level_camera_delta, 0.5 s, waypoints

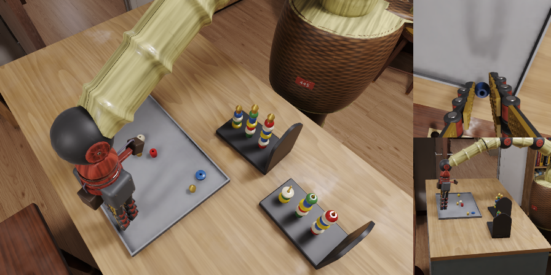R -186 601 200, -5 100 -7, 85 0 -52, 21. Base. Camera 668, 0 83 55, 100 0 0

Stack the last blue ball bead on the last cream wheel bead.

R591441515500463499497 B500500500
